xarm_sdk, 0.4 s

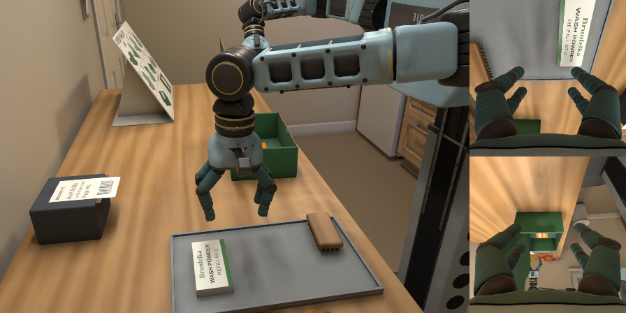R 413 -247 1019, 4 57 -82, -100 8 0, 78, tips 19 -47 131, 19 47 132, -19 47 132, -19 -47 131. L 569 298 968, 2 -1 -100, 100 -2 2, 69, tips 19 42 131, 19 -43 131, -19 -43 131, -19 43 131. Base. Camera 649 832 1322, -13 -89 -44, -99 16 -2
right.set_servo_cartesian([412.8, -247.2, 1019.3, 179.9, 34.9, -94.5])
right.set_gripper_position(590)
right.move_thumb(18.5, -46.6, 131.3)
right.move_index(18.6, 47.1, 131.6)
right.move_middle(-18.6, 46.7, 131.6)
right.move_ring(-18.6, -46.6, 131.4)
left.set_servo_cartesian([569.2, 297.9, 968.2, 179.0, 0.4, 89.1])
left.set_gripper_position(524)
left.move_thumb(18.6, 42.4, 130.7)
left.move_index(18.6, -42.7, 131.0)
left.move_middle(-18.6, -43.5, 131.1)
left.move_ring(-18.6, 42.6, 131.0)
base.move(0.0, 0.0, 0.0)

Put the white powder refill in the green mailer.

right.set_servo_cartesian([413.1, -247.0, 1019.2, 179.9, 34.8, -94.5])
right.set_gripper_position(595)
right.move_thumb(18.5, -46.9, 131.2)
right.move_index(18.6, 47.5, 131.5)
right.move_middle(-18.6, 47.1, 131.5)
right.move_ring(-18.6, -47.0, 131.4)
left.set_servo_cartesian([614.5, 355.9, 956.2, 178.1, 0.0, 90.0])
left.set_gripper_position(525)
left.move_thumb(18.6, 41.8, 130.7)
left.move_index(18.6, -43.1, 131.0)
left.move_middle(-18.6, -43.4, 131.1)
left.move_ring(-18.6, 43.0, 131.0)
base.move(-0.3, -0.2, 0.0)
